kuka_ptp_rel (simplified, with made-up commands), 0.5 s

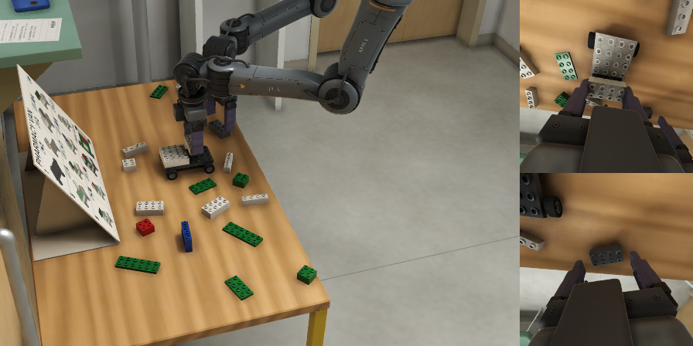R joints -15 7 -17 103 -28 -86 29, 303 -136 46, 1 0 -100, 30 -95 0, 84. L joints 8 -5 -33 82 -2 -91 36, 409 -6 78, 0 0 -100, 1 -100 0, 62. Torso joints 518. Base. Camera 751 1492 1183, -26 -74 -62, -95 31 3

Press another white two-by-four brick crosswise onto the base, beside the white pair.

L: PTP_REL {A1 0.57, A2 -0.26, A3 0.14, A4 -3.42, A5 0.06, A6 2.80, A7 -0.16}
L: GRIP(50.0)
